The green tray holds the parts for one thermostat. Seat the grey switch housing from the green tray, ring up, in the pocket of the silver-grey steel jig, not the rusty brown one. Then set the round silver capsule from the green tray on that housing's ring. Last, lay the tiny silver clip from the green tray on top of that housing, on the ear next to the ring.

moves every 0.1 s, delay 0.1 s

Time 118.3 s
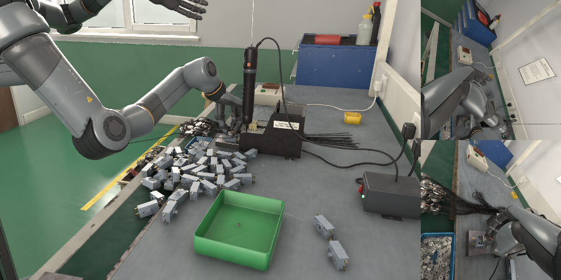C523 R512591489506600496580497559013t517532623i525562624m506561624r487540566e441562402 L483498517577518438448461424096t517513622i529394623m506393625r482393621e364515570

hold
Rm500505502
hold
hold
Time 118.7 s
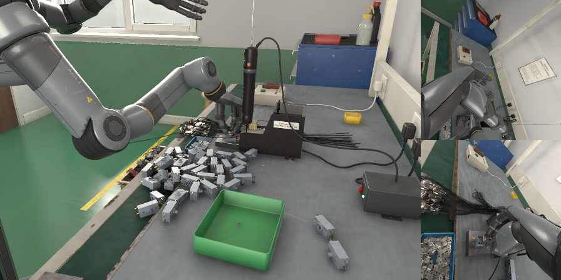C523 R512591489506600496580497559013t517532623i525562624m506561624r487540566e441562402 L483498517577518438448461424096t517513622i529394623m506393625r482393621e364515570

hold
Rm500506503
hold
hold
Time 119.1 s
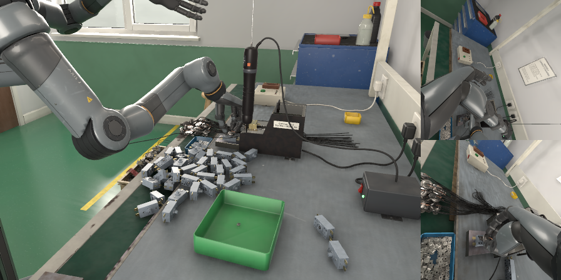C523 R511591489506600496580497559013t517532623i525562624m506562624r487540566e441562402 L483498517577518438448461424096t517513622i529394623m506393625r482393621e364515570

hold
hold
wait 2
R500504500499499501500
R500503500
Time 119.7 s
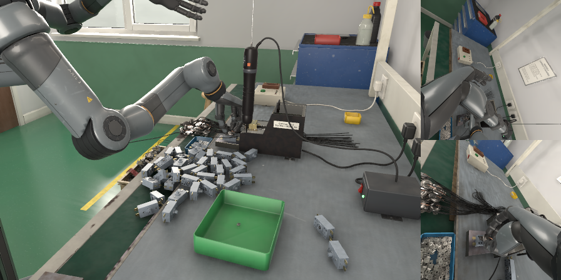C523 R511591489506600496580498560014t517532623i525562624m506562625r487540566e441562402 L483498517577518438448461424096t517513622i529394623m506393625r482393621e364515570

R500503500500497501500
R500503499500495500500
R500503499500492500500
R500503499500490501500m500503501
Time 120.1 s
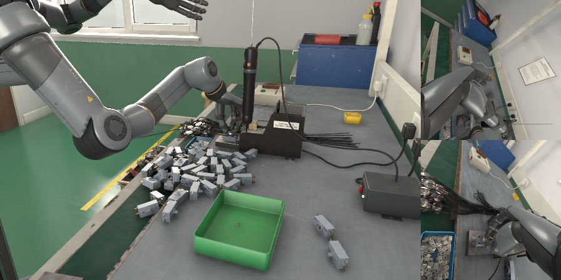C523 R511591489507600496577497564015t517532623i525562624m506565626r487540566e442561401 L483498517577518438448461424096t517513622i529394623m506393625r482393621e364515570

R501503499500489501500m500501500
R501501499500489500500m500498499
R500501499500488500500m500497499
R500501499500488501500t500502500i500499500m500495498
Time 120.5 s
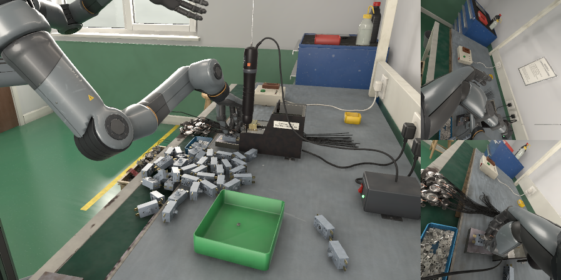C523 R512592488507600497565498576016t517532623i525563624m506566626r487540566e444560398 L483498517577518438448461424096t517513622i529394623m506393625r482393621e364515570

R500501499500489501500t500506498i500497499m500494497r500500498
R500501499500490500500m500496498r500500497
R500501499500492500500t500507498i500496499m500496498r500500497
R500500499500494500500m500495498r500500497
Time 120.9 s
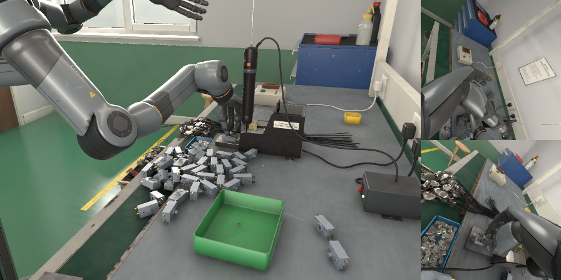C523 R512592488507600498552498585014t517533623i525562624m506564625r487541564e446558396 L483498517577518438448461424096t517513622i529394623m506393625r482393621e364515570

R500500499500496500500t500507498i500496499m500494498r500500497
R500501500t500508498i500495499m500493498
Rt501509497i500494498r500501498
Rt501510497m500492497r500501498
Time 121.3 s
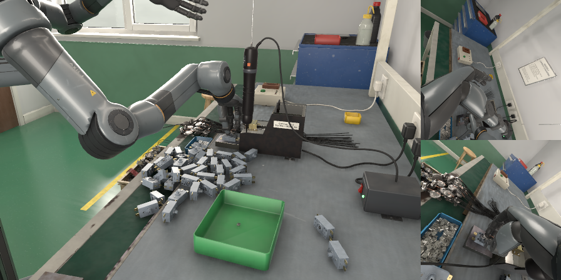C523 R512592488507600499548498588013t517534623i525562624m506564626r487541561e447557395 L483498517577518438448461424096t517513622i529394623m506393625r482393621e364515570

Rm500491496r500501498
Rr500501498
Rr500501498
Ri500496499
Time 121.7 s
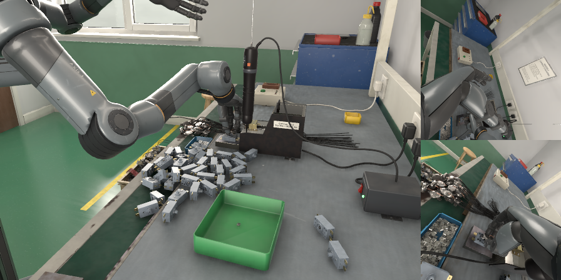C523 R512592488507600499548498588012t517534622i525560624m506565626r487542558e447557395 L483498517577518438448461424096t517513622i529394623m506393625r482393621e364515570

Rt501509498m500492496
Rt501508498i500497499r500500499
hold
Rt501507498m500492497
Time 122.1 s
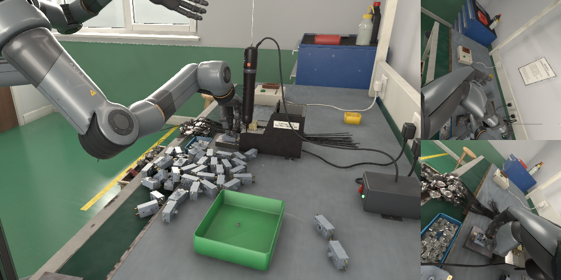C523 R512592488507600499548498588012t517534623i525560624m506565626r486543557e447557395 L483498517577518438448461424096t517513622i529394623m506393625r482393621e364515570

hold
Ri500498500m500493497
hold
Rt500506499
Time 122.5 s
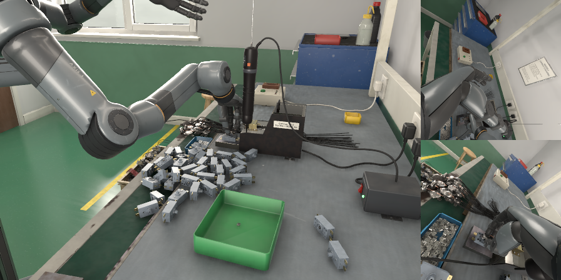C523 R512592488507600499548498588012t517534623i525560624m506565626r486543556e447557395 L483498517577518438448461424096t517513622i529394623m506393625r482393621e364515570

hold
Rt500505498
Rt500503499i500499500m500494498
Rt500502499i500501500m500495498r500500501
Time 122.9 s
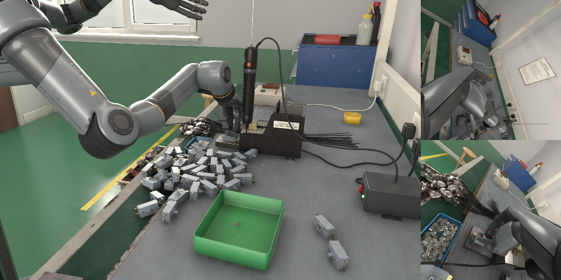C523 R512592488507600499548498588012t517534623i525560624m506565626r486543556e447557395 L483498517577518438448461424096t517513622i529394623m506393625r482393621e364515570

Rr500499502
hold
Rt500505499i500499500m500494497
Rt501508498i500496499m500493497r500501500
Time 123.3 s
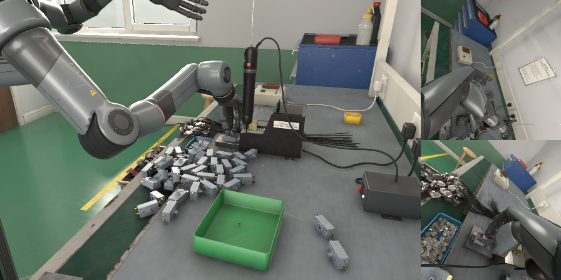C523 R512592488507600499548498588013t517533623i525562624m506564626r487542558e447557395 L483498517577518438448461424096t517513622i529394623m506393625r482393621e364515570

Rt501509498r500501499
Rt501508498
Rt501507498r500500499
Rt500504499i500498500m500494498
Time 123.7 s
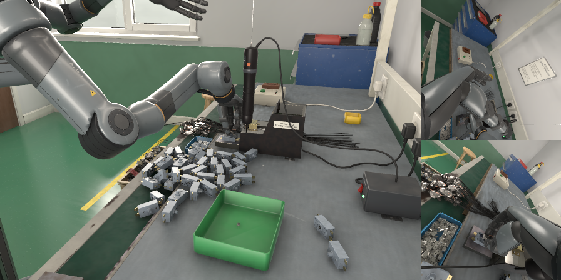C523 R512592488507600499548498588012t517535623i525561624m506564626r486543558e447557395 L483498517577518438448461424096t517513622i529394623m506393625r482393621e364515570

Rt500505499
Rt500504499
Rt500503499i500499499
Rt500501500m500496498r500500501
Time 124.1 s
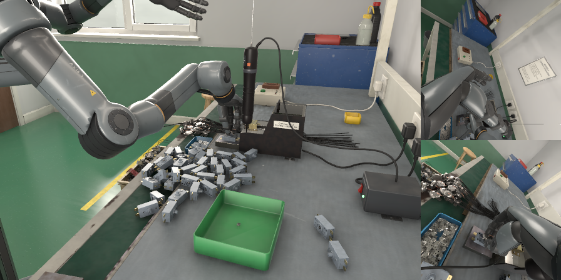C523 R512592488507600499548498588012t517534623i525561624m506564626r486542557e447557395 L483498517577518438448461424096t517513622i529394623m506393625r482393621e364515570

Ri500501500r500499502
Rr500499503
Rt500503499i500499500m500496498
Ri500499500
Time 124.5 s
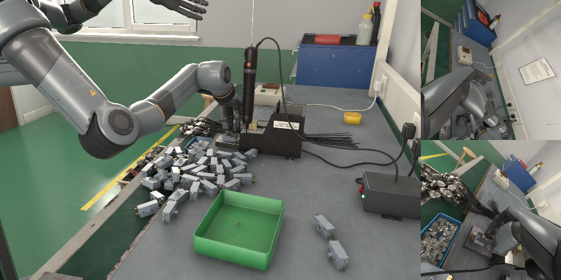C523 R512592488507600499548498588013t517533623i525561624m506564625r487541559e447557395 L483498517577518438448461424096t517513622i529394623m506393625r482393621e364515570

hold
Rt500503499m500495498
Rt500505499i500498500r500500499
Rm500494498r500501498
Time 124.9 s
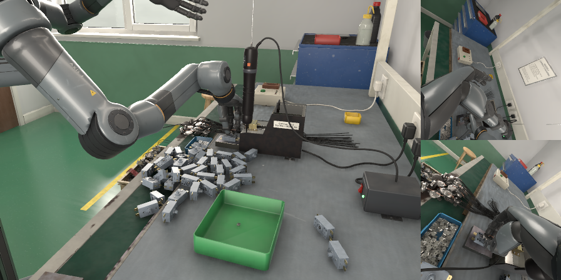C523 R512592488507600499548498588013t517533623i525561624m506564625r487541560e447557395 L483498517577518438448461424096t517513622i529394623m506393625r482393621e364515570

Rt501506499
Rt501504499r500501498
Rt500502499i500499499m500495498r500500499
Rt500501499m500496498r500499501
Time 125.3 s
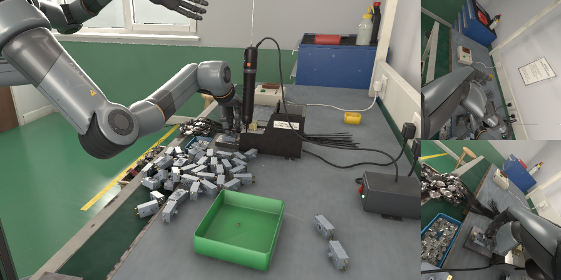C523 R512592488507600499548498588012t517534623i525561624m506564626r486543558e447557395 L483498517577518438448461424096t517513622i529394623m506393625r482393621e364515570

Rt500501500r500499502
Rt500503499i500499500r500499503
Rt500507498i500497500m500494498r500500501
Rt501510497i500496499m500493497r500501499
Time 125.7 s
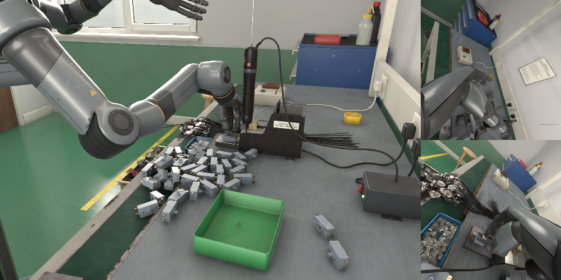C523 R512592488507600499548498588013t517533623i525561624m506563625r487541560e447557395 L483498517577518438448461424096t517513622i529394623m506393625r482393621e364515570

Rr500501498
Rt501507498i500497499m500494497r500501498
Rt500503499i500499500m500495498r500500499
Rt500504499
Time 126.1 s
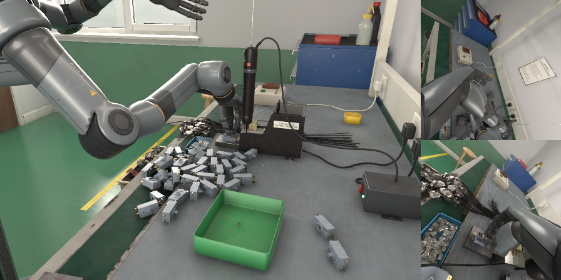C523 R512592488507600499548498588011t517535622i525560624m506563625r487542558e447557395 L483498517577518438448461424096t517513622i529394623m506393625r482393621e364515570

Rt500505499i500498500m500494498
hold
Rr500500499
Rt500504499i500499500m500495498
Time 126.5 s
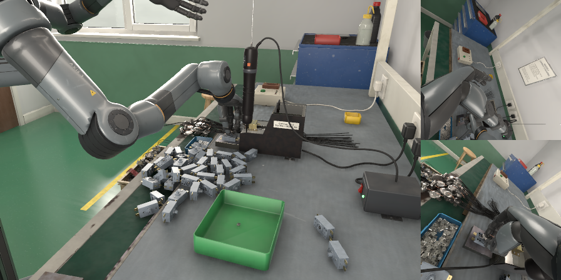C523 R512592488507600499548498588011t517535623i525560624m506563625r487542558e447557395 L483498517577518438448461424096t517513622i529394623m506393625r482393621e364515570

Rt500502500i500500499m500496498
Rt500501500i500501500r500500501
Rt500499500m500497498r500499503
Rm500497499r500499504
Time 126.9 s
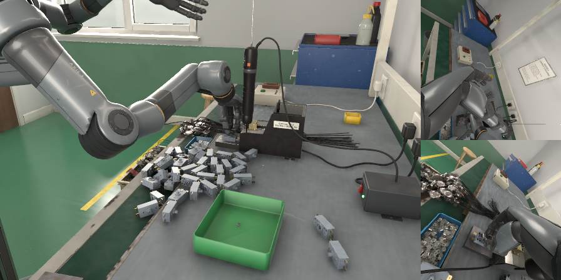C523 R512592488507600499548498588012t517534623i525560624m506563625r487542558e447557395 L483498517577518438448461424096t517513622i529394623m506393625r482393621e364515570

Rr500499504
Rt500502500
Rt500505499i500499500m500496499r500500501
Ri500498500m500496498r500501498
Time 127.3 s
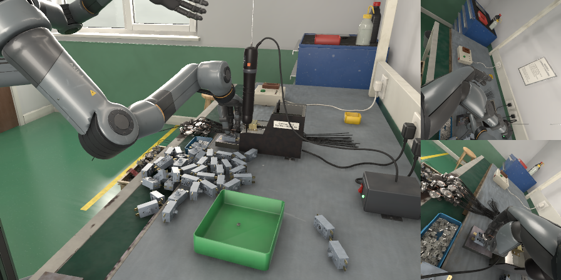C523 R512592488507600499548498588013t517533623i525561624m506563625r487541562e447557395 L483498517577518438448461424096t517513622i529394623m506393625r482393621e364515570

Rt500504499
Rt500502500i500499500m500496499
Rt500501500m500497499r500499500
Rr500499501
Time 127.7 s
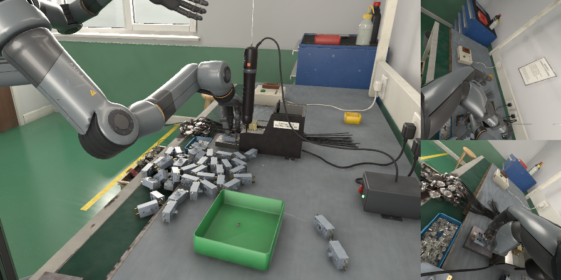C523 R512592488507600499548498588012t517534623i525561624m506563625r487542560e447557395 L483498517577518438448461424096t517513622i529394623m506393625r482393621e364515570

Rt501500500r500499502
Ri500501500m500498499r500500503
hold
Rr500500502
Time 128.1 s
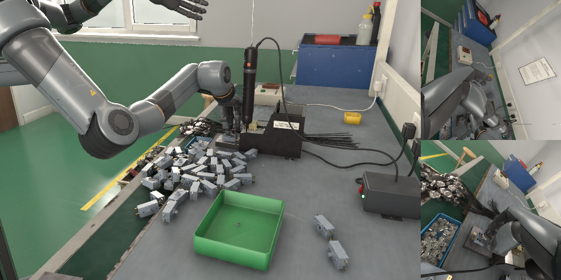C523 R512592488507600499548498588013t517533624i525561624m506562625r487541563e447557395 L483498517577518438448461424096t517513622i529394623m506393625r482393621e364515570

hold
Rr500499501
hold
Rr500500501
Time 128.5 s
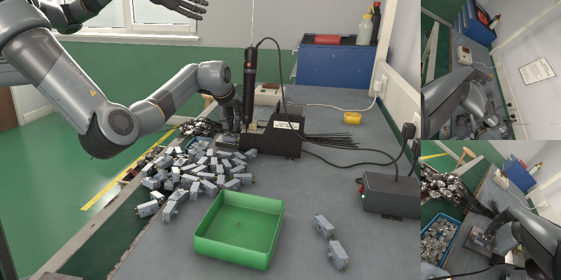C523 R512592488507600499548498588013t517533624i525562625m506562625r487541564e447557395 L483498517577518438448461424096t517513622i529394623m506393625r482393621e364515570

Rt499500500
hold
hold
hold
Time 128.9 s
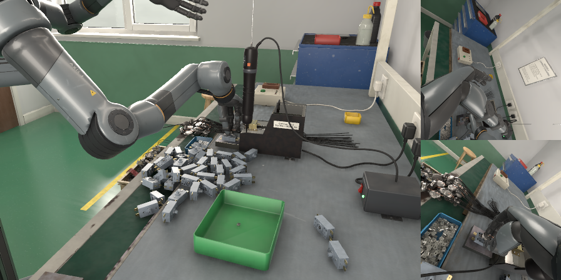C523 R512592488507600499548498588014t517532624i525563625m506562625r487541565e447557395 L483498517577518438448461424096t517513622i529394623m506393625r482393621e364515570

hold
hold
hold
hold
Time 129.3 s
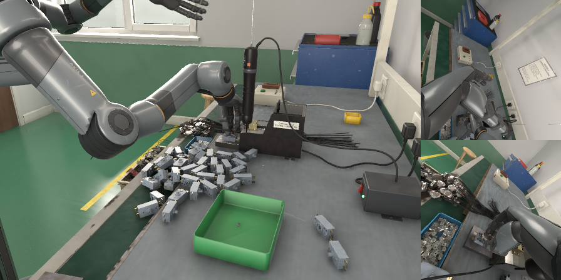C523 R512592488507600499548498588014t517532624i525562625m506562625r487541565e447557395 L483498517577518438448461424096t517513622i529394623m506393625r482393621e364515570

hold
hold
hold
hold
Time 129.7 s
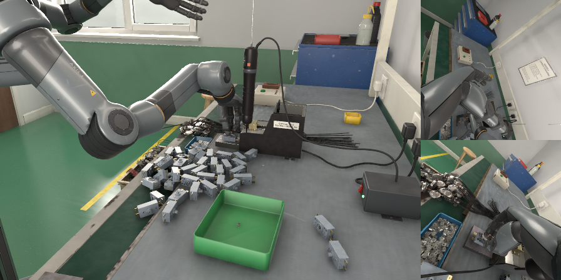C523 R512592488507600499548498588014t517532624i525563625m506562625r487541565e447557395 L483498517577518438448461424096t517513622i529394623m506393625r482393621e364515570

hold
hold
hold
hold
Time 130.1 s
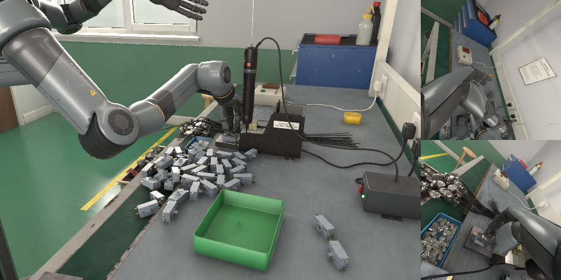C523 R512592488507600499548498588014t517532624i525563625m506562625r487541565e447557395 L483498517577518438448461424096t517513622i529394623m506393625r482393621e364515570

hold
hold
hold
hold
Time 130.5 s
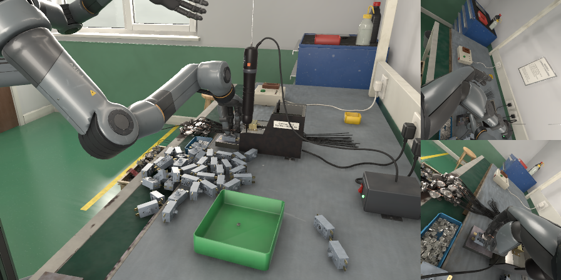C523 R512592488507600499548498588014t517532624i525563625m506562625r487541565e447557395 L483498517577518438448461424096t517513622i529394623m506393625r482393621e364515570

hold
hold
hold
hold
R500500499
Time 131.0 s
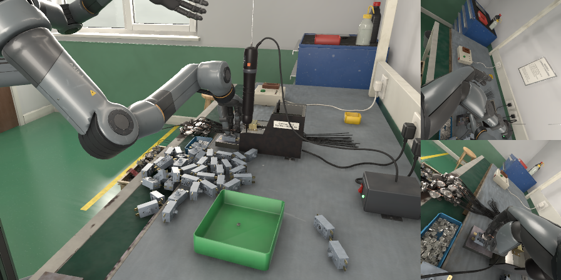C523 R512592488507600499548498588014t517532624i525563625m506562625r487541565e447557395 L483498517577518438448461424096t517513622i529394623m506393625r482393621e364515570

hold
R500499499
hold
R500499500
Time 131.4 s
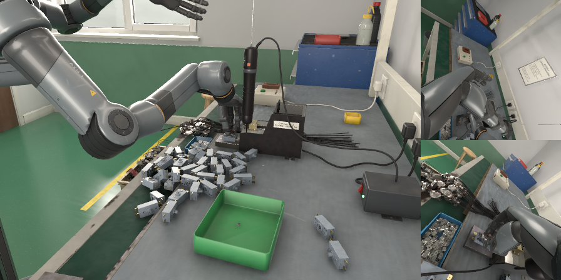C523 R512592488507600499548498588014t517532624i525563625m506561625r487541565e447557395 L483498517577518438448461424096t517513622i529394623m506393625r482393621e364515570

R500498500i500499500
hold
R500498500
R500498500
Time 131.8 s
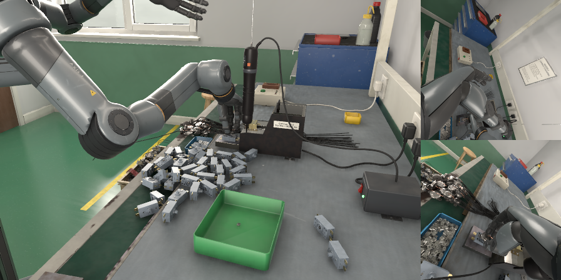C523 R512591488507600499548498588013t516532624i525562625m506561624r487541565e447557395 L483498517577518438448461424096t517513622i529394623m506393625r482393621e364515570

R500498499
R500498499t500499500m500501500r500500502
R500498499
R500498499
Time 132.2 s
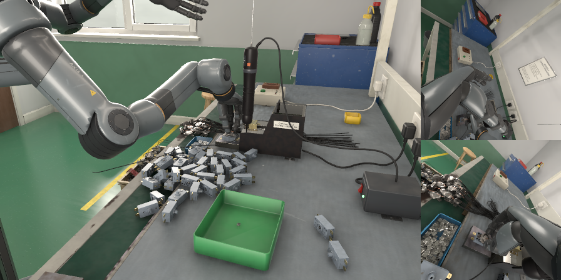C523 R512590488507600499548498588013t516532624i525562625m506561624r487540566e447557394 L483498517577518438448461424096t517513622i529394623m506393625r482393621e364515570

R499497500
R499497500500502500500
R500497500500505500500
R500498500500509500500
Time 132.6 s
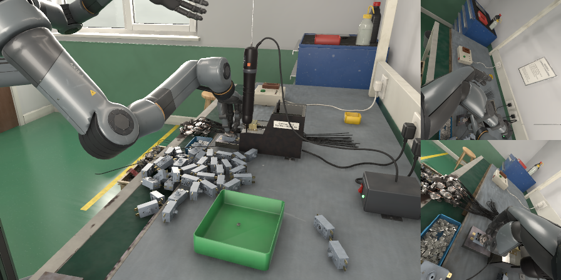C523 R511589487507600498549498587014t516531624i525562625m506562624r487541567e447557394 L483498517577518438448461424096t517513622i529394623m506393625r482393621e364515570

R500498501500512500500
R500499501500514500500
R500500501500516500500
R499501501499515500500
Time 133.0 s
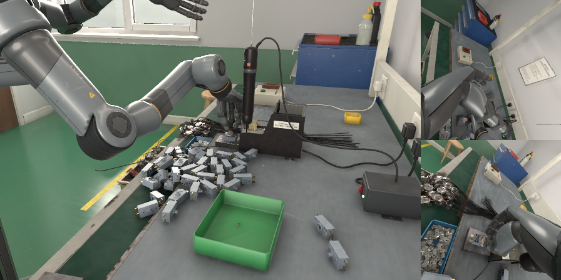C523 R512588488506600498565498576014t516531624i525562625m506562624r487541567e444560398 L483498517577518438448461424096t517513622i529394623m506393625r482393621e364515570

R499501501499513500500
R500501500500510500500
R500501500500506500500
hold
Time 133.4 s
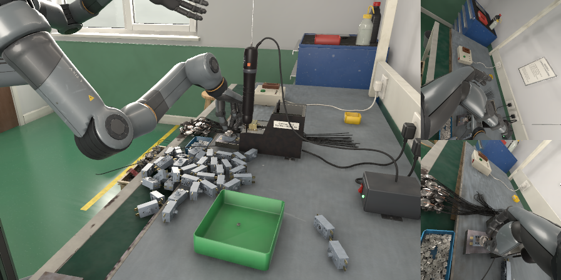C523 R511589488505600496578498563014t516531624i525562625m506562624r487541567e442561401 L483498517577518438448461424096t517513622i529394623m506393625r482393621e364515570

hold
hold
hold
hold
